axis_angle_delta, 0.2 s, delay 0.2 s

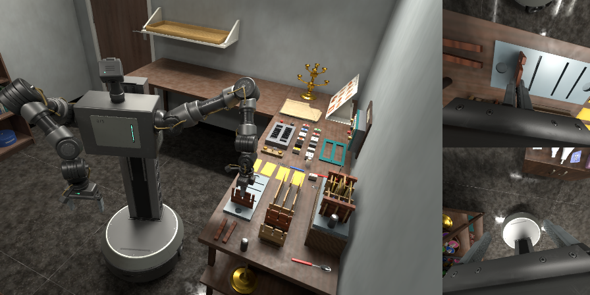R 455 -36 161, 0 0 -100, 0 -100 0, 110. L 248 615 102, 1 0 -100, -93 38 -1, 5. Base. Camera 1221 489 1063, -81 0 -58, -4 100 6

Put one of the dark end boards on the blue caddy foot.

right position: 0.0 0.0 0.0
left position: 0.9 -0.4 -0.2; rotation: 0.34 0.94 -0.01 6.1; gripper: 0.0
base: 0.0 0.0 0.0
